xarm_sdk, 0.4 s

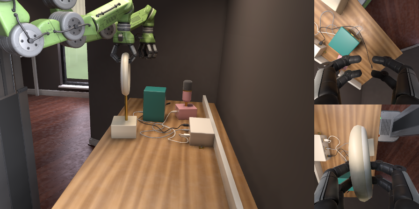R 345 253 1107, 0 0 -100, -100 -6 0, 0, tips 18 -10 126, 18 3 122, -18 4 123, -18 -8 126. L 411 589 1090, 0 0 -100, -67 74 0, 21, tips 18 18 130, 18 -19 130, -18 -18 130, -18 18 130. Base. Camera 593 -905 1292, -7 95 -30, 100 9 4
right.set_servo_cartesian([345.1, 252.8, 1107.3, 179.9, -0.2, -86.6])
right.set_gripper_position(0)
right.move_thumb(18.4, -10.3, 126.4)
right.move_index(18.4, 2.5, 121.7)
right.move_middle(-18.4, 4.1, 123.0)
right.move_ring(-18.4, -8.4, 126.1)
left.set_servo_cartesian([411.1, 589.1, 1090.2, 180.0, 0.0, -137.6])
left.set_gripper_position(143)
left.move_thumb(18.2, 18.5, 130.4)
left.move_index(18.4, -18.8, 130.4)
left.move_middle(-18.4, -18.4, 130.2)
left.move_ring(-18.4, 18.3, 130.3)
base.move(0.0, 0.0, 0.0)

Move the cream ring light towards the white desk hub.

right.set_servo_cartesian([345.1, 252.4, 1111.6, 180.1, 0.0, -86.6])
right.move_thumb(18.5, 7.0, 117.9)
right.move_index(18.4, -17.3, 112.6)
right.move_middle(-18.4, -17.5, 111.1)
right.move_ring(-18.4, 15.8, 111.0)
left.set_servo_cartesian([410.7, 588.1, 1091.1, 179.9, 0.1, -137.6])
left.move_thumb(18.2, 19.3, 129.9)
left.move_index(18.4, -19.5, 130.6)
left.move_middle(-18.4, -18.3, 130.2)
left.move_ring(-18.4, 18.3, 130.1)
